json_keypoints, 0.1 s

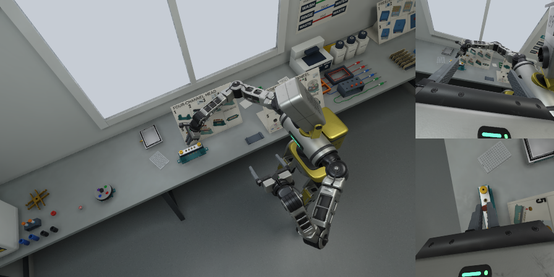R 564 -427 170, 52 -2 -85, -3 -100 0, 11. L 346 98 560, -5 -97 -25, -100 5 3, 110. Base. Camera 647 560 1629, -11 -54 -83, -90 42 -15
{"right": {"points": [501.0, -424.2, 272.6, 564.4, -410.9, 170.4, 563.4, -442.2, 170.5]}, "left": {"points": [351.9, 213.6, 589.6, 280.8, 100.5, 561.6, 410.6, 94.5, 558.0]}, "base": [0.0, 0.0, 0.000]}

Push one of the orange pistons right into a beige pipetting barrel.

{"right": {"points": [509.6, -424.4, 270.6, 572.8, -416.6, 168.4, 572.2, -436.9, 168.4]}, "left": {"points": [351.9, 213.6, 589.6, 280.9, 100.6, 561.6, 410.7, 94.6, 558.0]}}
